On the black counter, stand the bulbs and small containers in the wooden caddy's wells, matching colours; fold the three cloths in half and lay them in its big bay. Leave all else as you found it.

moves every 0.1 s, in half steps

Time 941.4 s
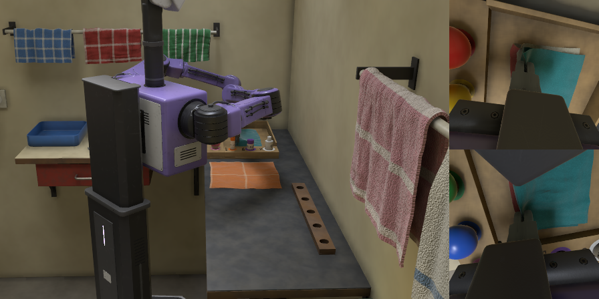C521 R507684758507597525600492505002e531618666 L505685804506597524600492505002e425607765

R484502498499500504500 L484502498
R484500498499500504519e499508502 L486500499499500504522
R486500499 L487500498499500504500
R486500499499500504500 L488500499499500504500
L490500497
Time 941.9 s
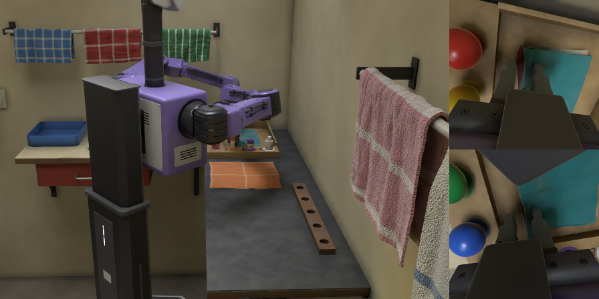C521 R504685758504597525600495505026e530619666 L502685804503597524600495505026e424606765

R491500498500500503500 L491500498500500503500
hold
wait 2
L500500500
hold
hold
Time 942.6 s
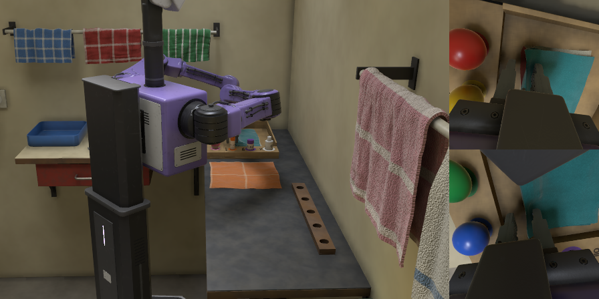C521 R503685758503597525600496505026e530619666 L501685804502597525600497505026e424606765

R502490501500500503500 L500492500
R503480500 L503480500500500503500
R506464499501500506500 L506464499501500506500
R509454494501500506500 L511452495502500507500e513486492
R521446485502502507500 L519444487
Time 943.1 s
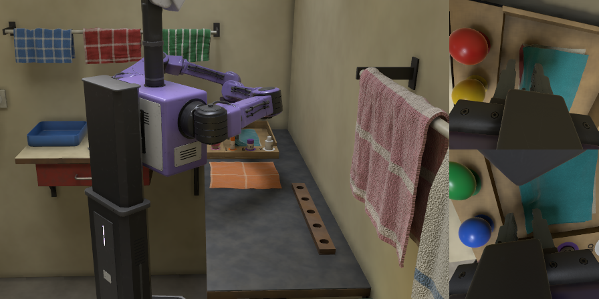C521 R504679758500597525600499505026e531617665 L502680804500597525600499505026e425604764

R531440475e534476470 L531440475502500504500
R540440465e542476459 L540440465
R546440457e545476451 L548440458
R550444452499498502500 L548442455500498500500
R545450451497498500522 L540448452498498499522
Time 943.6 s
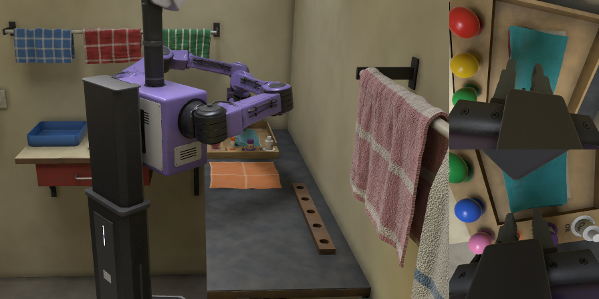C521 R512668750498596526600500505026e539612658 L510668797498597526600500505026e430600761

R535460452494494501500 L525460452496494499500
R525470452493490500500 L510470453493490500500
R517482453488484499500 L491484451490484500500
R510490455487480498500 L480490453488480499500
R506498458485478497500e511500485 L472496450487478498500e471486509
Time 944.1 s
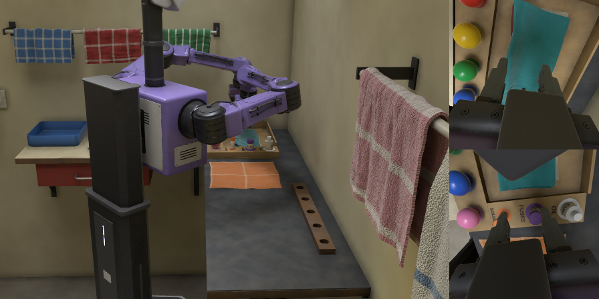C521 R517663741497598520599500513048e544608651 L510663787497598520599500514048e431595759

R504498458485478497500e509502487 L469498450487478498500
R502498457487480498500 L468498449485480497500
R503498455487478498500 L468500449485480497500
R505500456487480498500 L469498448485480497500
R504500458485478497500 L469498448487478498500
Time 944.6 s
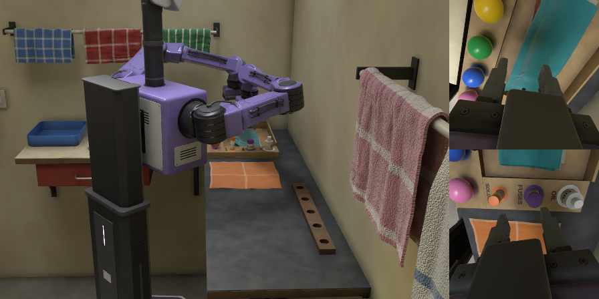C521 R517663733496599511596501528048e546608648 L504663777497599511596500528048e425592761

R502498460486478495500 L469498448487478498500
R502498460486478495500 L472498447485478497500e465490507
R503498462488480493500 L474498451486480495500
R502500467488482496500 L476500455488482496500
R502500474491486496500 L480500463491486496500
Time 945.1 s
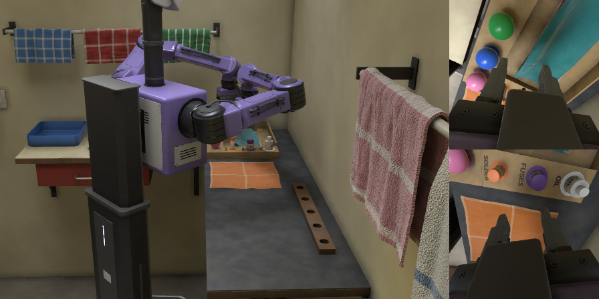C521 R518663726499600502591500541048e547606646 L499663768499600502591500541048e418590762

R501500478492490497500 L486500472494490498500
L490498483496494499500
hold
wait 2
L500500500
hold
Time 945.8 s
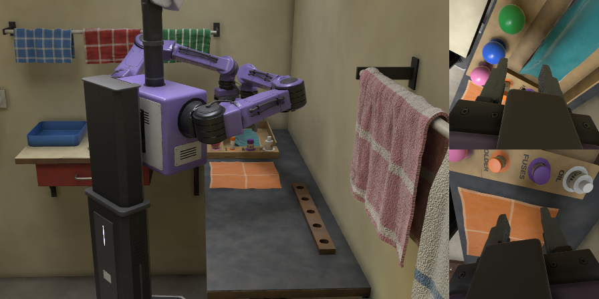C521 R518663724500600500590500543048e547605645 L497663765500600500590501544048e416589762

B498500496
B492500485
B482500469
L502498494 B472501456
R500496490 B465501448
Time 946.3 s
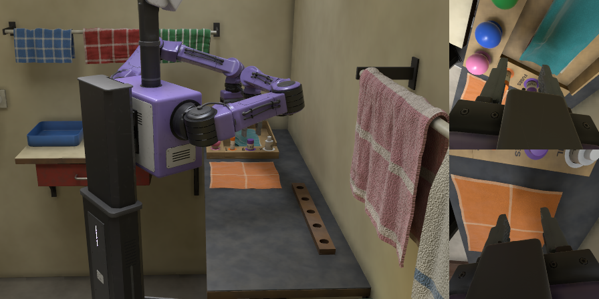C521 R521663711500600499594501534048e542605630 L504663755499600499594501535048e423589759

B460501442
L498498499 B458502436
B458501434
B462501438
B467500448
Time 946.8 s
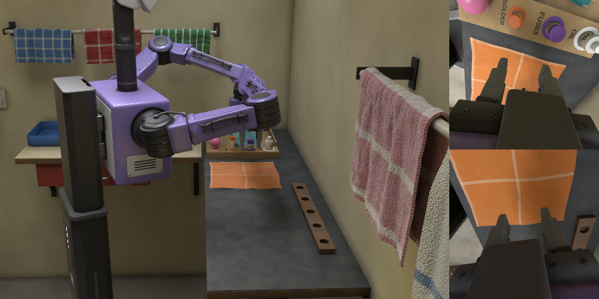C521 R517663675500600500599500512048e520605591 L512663721499600500599501512048e434588745

B475500458
L499502504 B484499475
R501502506 B494499489
R502502507 L500504507
hold
